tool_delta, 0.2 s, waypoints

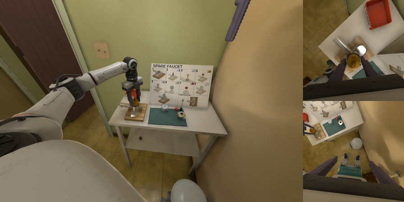R 185 9 152, 0 100 0, 79 0 -62, 128. L -113 421 549, 0 100 0, 63 0 77, 57. Base. Head 38 37. Camera 515, 0 60 80, 100 0 0

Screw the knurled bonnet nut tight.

R500500500 L500500500500500447500 B500500500 E500500
